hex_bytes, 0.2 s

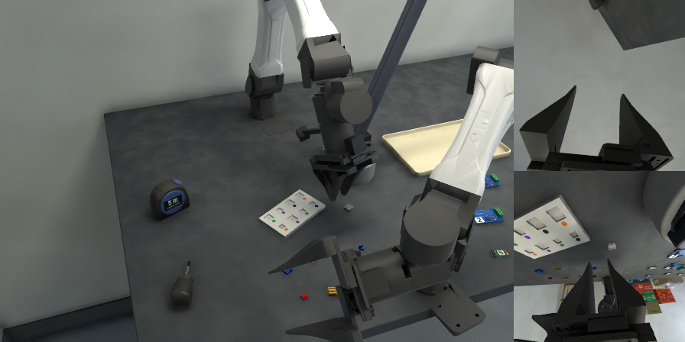R 153 592 675, 27 87 -41, 82 1 58, 27. L 36 509 369, -96 19 -21, 29 64 -71, 75. Camera 640, 0 62 78, 100 0 0

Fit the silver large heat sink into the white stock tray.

7ED8808517D280A731A37800800800800800800000
